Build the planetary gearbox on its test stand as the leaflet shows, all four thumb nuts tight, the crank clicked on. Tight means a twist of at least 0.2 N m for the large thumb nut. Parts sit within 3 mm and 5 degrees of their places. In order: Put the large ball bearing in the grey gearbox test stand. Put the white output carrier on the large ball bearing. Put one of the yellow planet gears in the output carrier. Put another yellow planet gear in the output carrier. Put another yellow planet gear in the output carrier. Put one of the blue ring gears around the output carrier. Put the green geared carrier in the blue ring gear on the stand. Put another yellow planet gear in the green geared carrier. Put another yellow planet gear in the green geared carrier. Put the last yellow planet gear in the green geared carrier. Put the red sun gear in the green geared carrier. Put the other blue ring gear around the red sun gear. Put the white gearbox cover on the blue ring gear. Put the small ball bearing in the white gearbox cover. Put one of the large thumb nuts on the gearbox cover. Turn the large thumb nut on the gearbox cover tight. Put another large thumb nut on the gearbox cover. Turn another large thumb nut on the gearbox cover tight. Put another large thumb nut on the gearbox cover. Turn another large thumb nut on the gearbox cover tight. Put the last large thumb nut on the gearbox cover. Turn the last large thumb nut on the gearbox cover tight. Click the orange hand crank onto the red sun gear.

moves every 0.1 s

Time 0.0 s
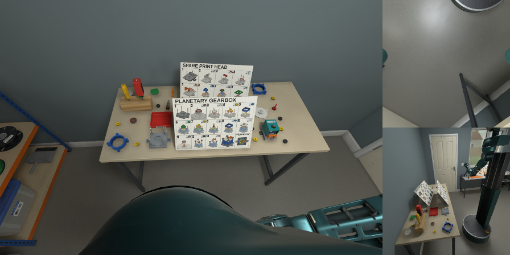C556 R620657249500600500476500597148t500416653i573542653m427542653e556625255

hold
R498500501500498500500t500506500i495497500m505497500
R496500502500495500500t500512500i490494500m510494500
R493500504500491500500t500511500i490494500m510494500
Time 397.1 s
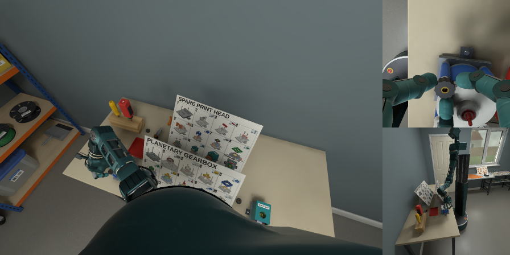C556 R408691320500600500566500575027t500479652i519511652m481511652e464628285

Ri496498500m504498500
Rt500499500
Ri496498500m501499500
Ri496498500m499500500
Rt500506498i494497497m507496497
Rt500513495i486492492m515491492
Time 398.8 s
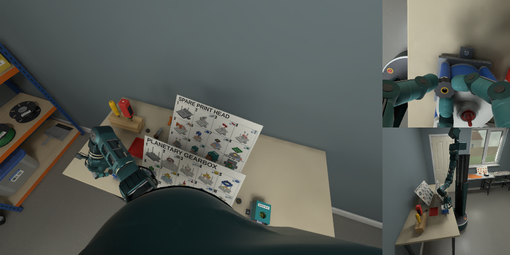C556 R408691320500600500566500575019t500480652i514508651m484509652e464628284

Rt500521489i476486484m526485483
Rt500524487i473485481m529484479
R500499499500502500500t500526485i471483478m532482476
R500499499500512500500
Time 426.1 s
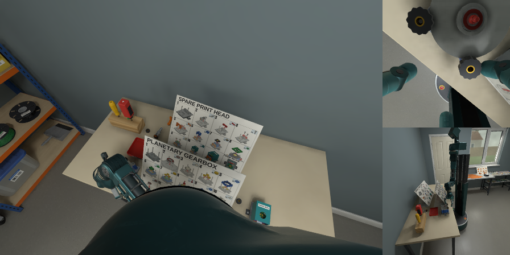C556 R422690303500600500600500490083t500452652i546527652m459524652e486645257

R488500475i494497500
R477499486i494496500
R472500499i494496500
R477500512i498499500
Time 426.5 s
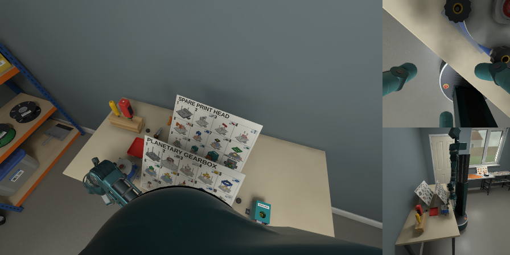C556 R414690300500600500600500490078t500452652i540523652m459524652e483645258

R486500521i501500500
R501500525
R513500521
R522500512
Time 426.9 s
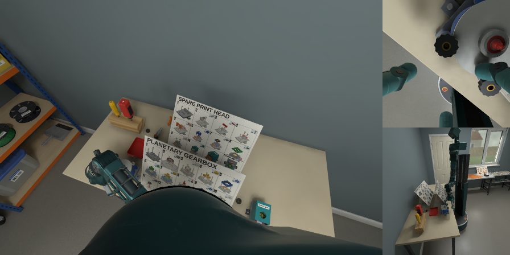C556 R415690308500600500600500490079t500452652i541524652m459524652e479643262

R524499502
R516500498
R507501497
hold
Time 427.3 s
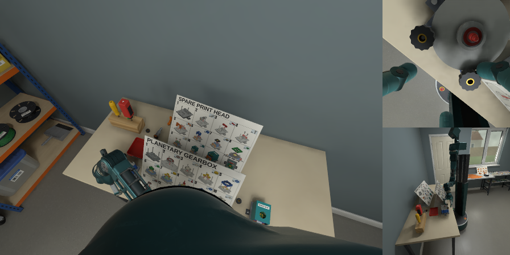C556 R420690309500600500600500491080t500452652i543525652m459524652e483644261

hold
hold
Ri498499500
R503500494
R507499484
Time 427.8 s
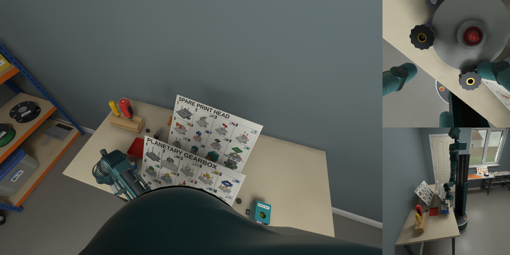C556 R420690308500600500600500491081t500452652i544525652m459524652e484644260

R505500476i497498500
R495500473i494496500
R483500480i492495500
R474500492i491495499
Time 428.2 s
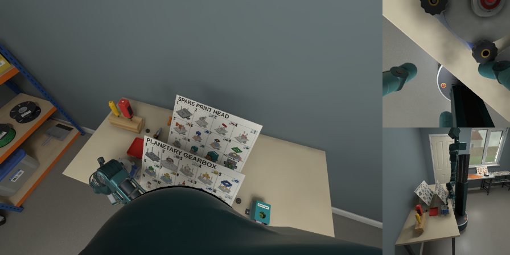C556 R418690299500600500600500490080t500452652i543525653m459524652e485645256

R474501506
R481500518i501500500
R493499524i503502500
R507499524
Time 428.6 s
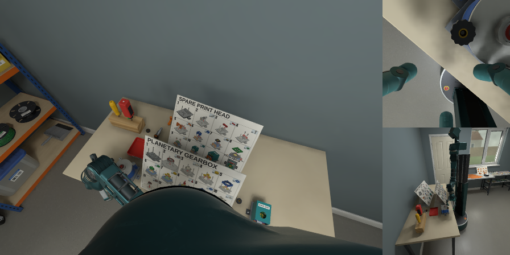C556 R412690304501600500600499490078t500452652i540523652m459524652e480643261

R518500517i502501500
R525500507
R523500494
R519500482
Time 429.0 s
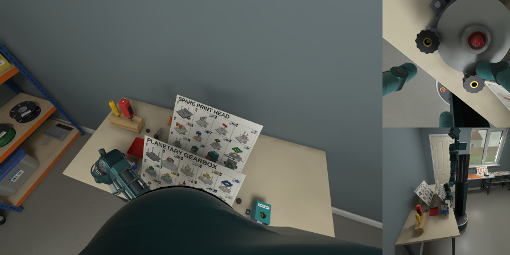C556 R419690308500600500600500491081t500452652i544525652m459524652e483644260

R509500474
R495500472i495497500
R482500479
R473500492i494496500
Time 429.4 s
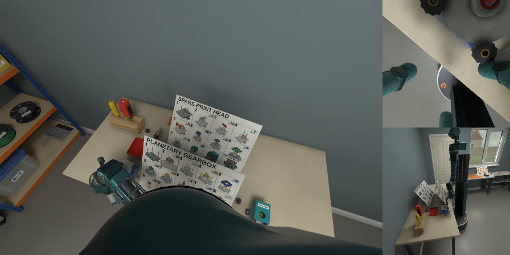C556 R418690299500600500600500490080t500452652i543525652m459524652e485645256

R474501506
R481501518i499500500
R494500524i501501500
R507499524
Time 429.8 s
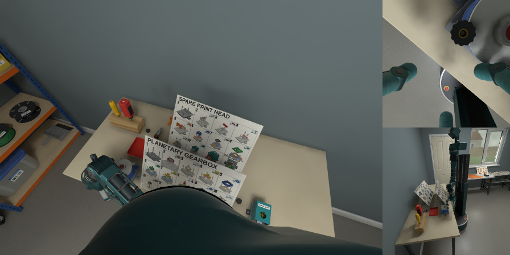C556 R412691304501600500600499490078t500452652i540523652m459524652e480643261

R518499517
R524499506
R523500494
R519501482
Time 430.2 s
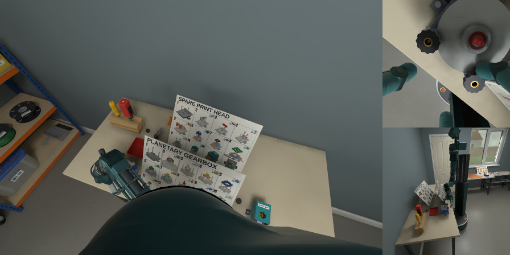C556 R418690309500600500600500491080t500452652i542524653m459524652e483644260

R509501474
R496500472
R482500479i494496500
R473500491i493496499
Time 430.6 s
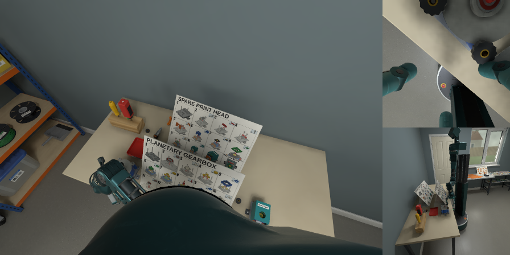C556 R419690299500600500600500490081t500452652i544525653m459524652e485645256

R474500506
R481500518i499500500
R493500524i502501500
R507500524
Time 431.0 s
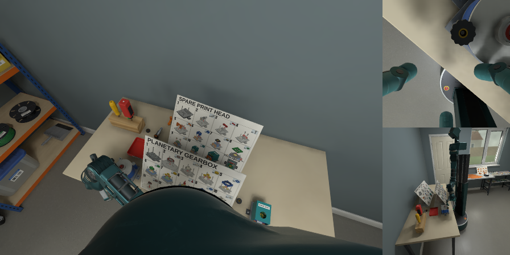C556 R412691304501600500600499490078t500452652i540523652m459524652e480643261

R518499517i501501500
R524499506
R523500494
R519501482
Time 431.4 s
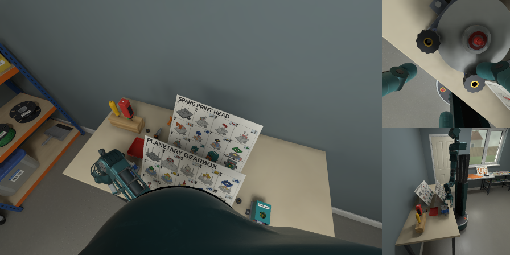C556 R418690309500600500600500491080t500452652i543525652m459524652e483644261

R509501474
R496500472
R489500478i493496500
R490500489i492496500
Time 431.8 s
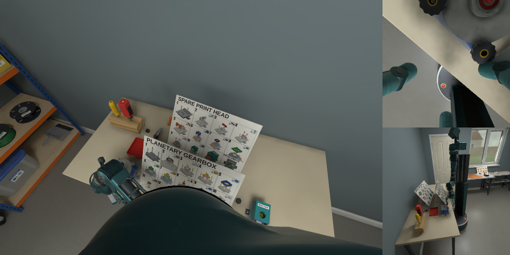C556 R419690299500600500600500490081t500452652i543525652m459524652e486645256

Ri497498500
Ri501500500
hold
hold
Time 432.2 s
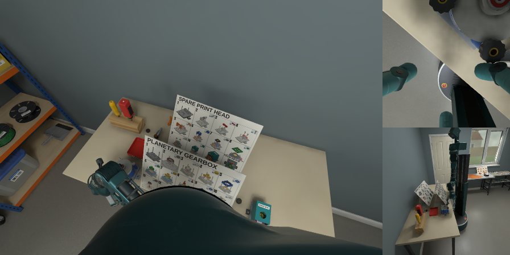C556 R419691298500600500600500490079t500452652i541524652m459524652e487645255

hold
R500500499
R500500500
hold
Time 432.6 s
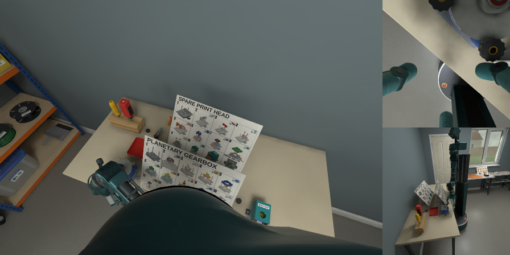C556 R419690298500600500600500490079t500452652i542524652m459524652e487645255

hold
R489499501
R478499503
R478500512
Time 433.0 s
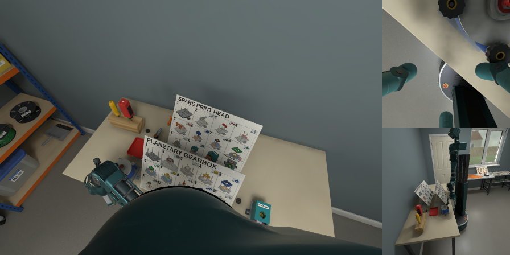C556 R415690299500600500600500490079t500452652i542524652m459524652e483645257

R486501521
R500500525
R512499522
R522499512
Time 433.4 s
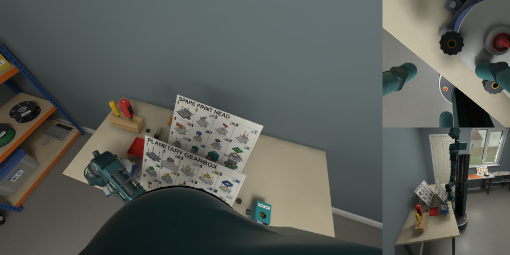C556 R414690308500600500600500490079t500452652i542524652m459524652e480643262

R525500500
R522501488
R515501477
R501500473
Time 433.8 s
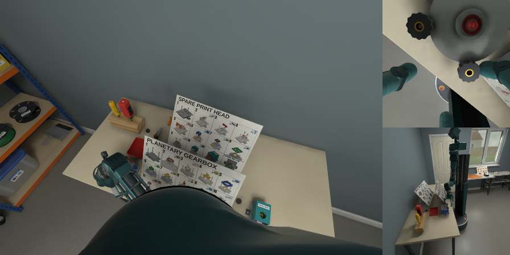C556 R422690305500600500600500491083t500452652i546526652m459524652e486645257

R488500475i495497500
R478500487i495497500
R474500499
R478500512i499500500
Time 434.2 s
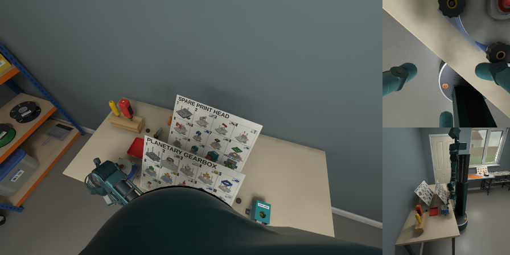C556 R415690299500600500600500490079t500452652i541524652m459524652e483645257

R486500521
R500500525i501501500
R512500522
R522500512
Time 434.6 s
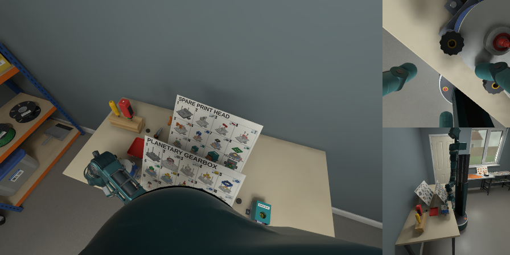C556 R413691307500600500600500490079t500452652i541524652m459524652e480643262

R525499501
R522500488
R515501477
R502500472
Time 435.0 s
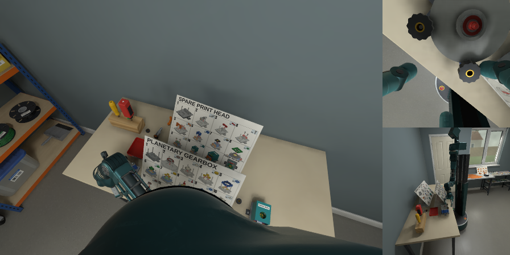C556 R422690305500600500600500491083t500452652i546527653m459524652e486645257

R489500475i494497500
R478500486i494497500
R473501499
R477500513i499500500
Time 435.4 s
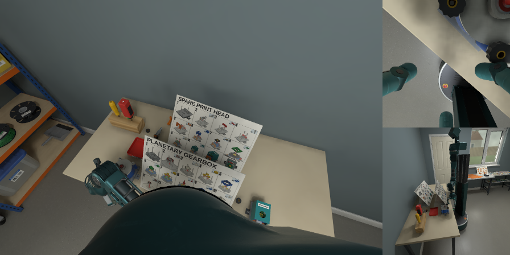C556 R416690299500600500600500490079t500452652i541524653m459524652e483645258

R487500522i501500500
R501499524
R512499521
R521500512
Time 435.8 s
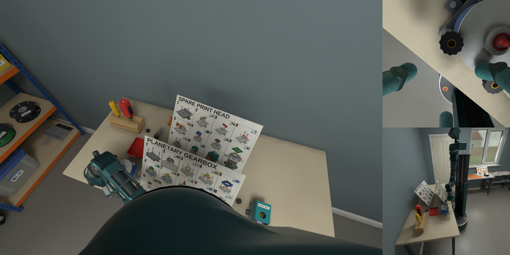C556 R414690308500600500600500490079t500452652i541524653m459524652e480643262

R525500501
R522500488
R517501478
R511500478
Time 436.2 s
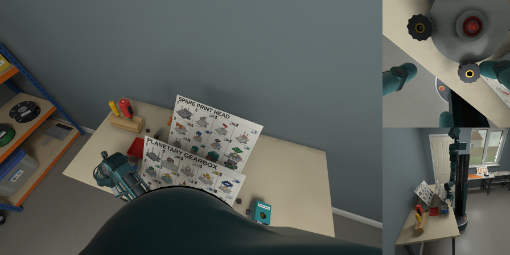C556 R422690305500600500600500491082t500452652i546526653m459524652e486645257

R507500486i495497499
R505500503
R503501516i499500500
R496500521
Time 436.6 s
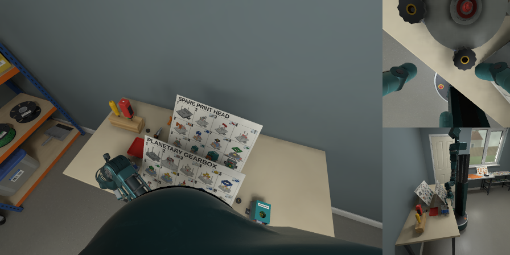C556 R425690305500600500600500490079t500452652i541524652m459524652e488645257

R491500518
R492499510
R497500503
hold
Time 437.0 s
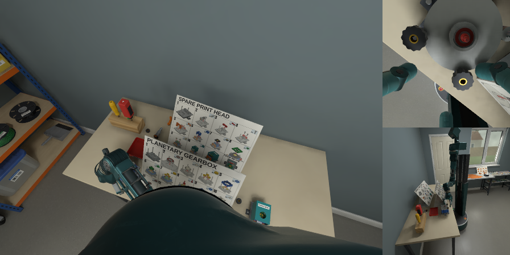C556 R422690309500600500600500490079t500452652i541524652m459524652e484644260

hold
R486500499
R475501499
R488501498
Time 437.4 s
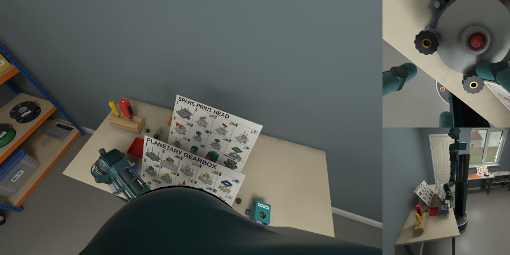C556 R416691309500600500600500490080t500452652i542525653m459524652e481643262

R511501495
R520500487
R517500477
R504500473
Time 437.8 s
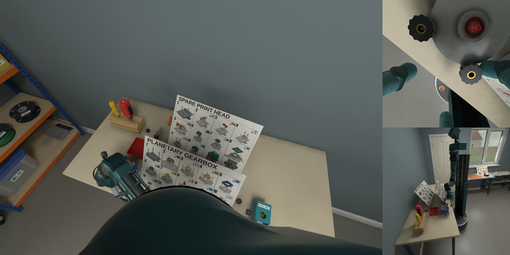C556 R422691305500600500600500491083t500452652i547527653m459524652e486645257

R489500475i494496499
R477500486i494497499
R473500499i495497500
R478500513i499500500
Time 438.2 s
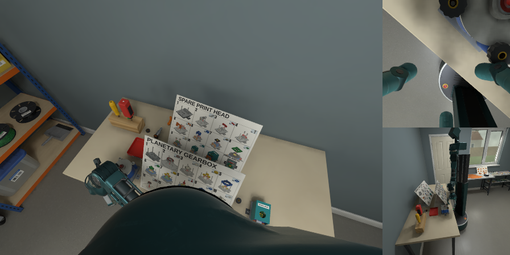C556 R415691299500600500600500490078t500452652i540523652m459524652e484645258

R487500522i501501500
R501500524i502501500
R513499521
R522499512
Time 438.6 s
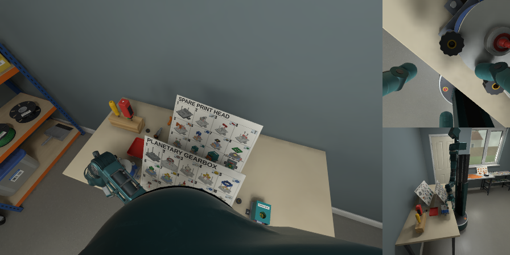C556 R413691306500600500600500490079t500452652i541524652m459524652e480643262

R525500501
R521501488
R516501478
R511500478
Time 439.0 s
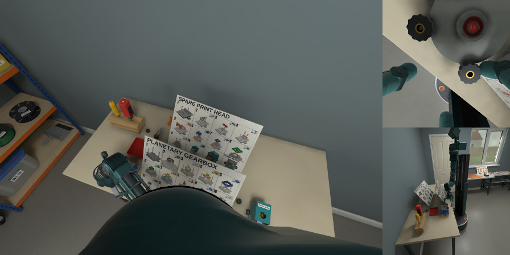C556 R422691305500600500600500491083t500452652i546527652m459524652e486645257

R507500486i495497500
R505500503
R503501516i499500500
R497501521
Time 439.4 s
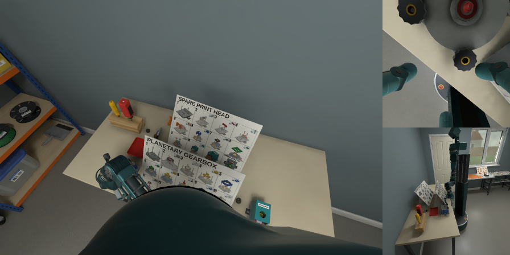C556 R424691304500600500600500491079t500452652i541524652m458524652e487645257

R491500518
R492499511
hold
hold
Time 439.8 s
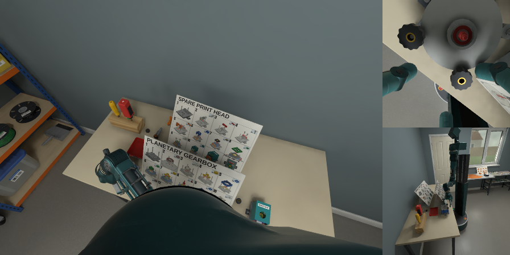C556 R422691309501600499599499490079t500452652i541524652m459524652e484644261

R482499501
R471500500
R487500498
R512500495
